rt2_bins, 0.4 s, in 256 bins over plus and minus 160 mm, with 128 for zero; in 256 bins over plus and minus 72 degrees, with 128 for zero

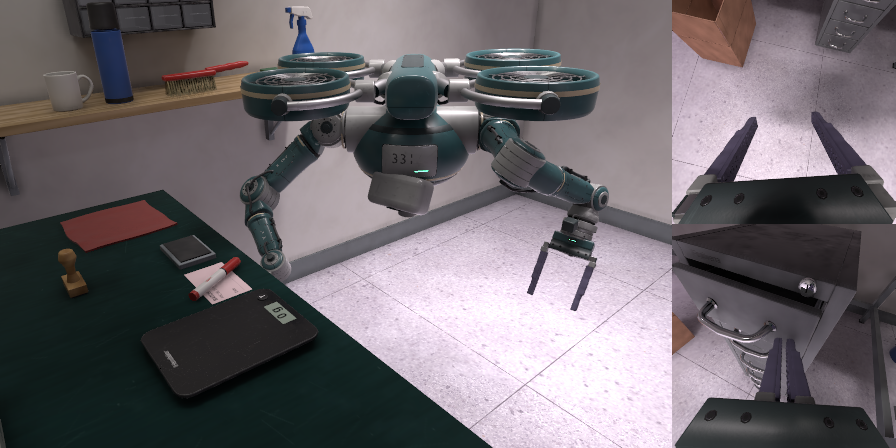R 457 -367 27, 80 -34 -50, -39 -92 0, 6. L 261 316 88, 41 -30 -86, -47 -88 9, 80. Camera 1268 18 715, -90 -15 -42, -15 99 -3

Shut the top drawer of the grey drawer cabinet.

0 142 115 128 128 128 128 230 128 128 128 128 128 128 0
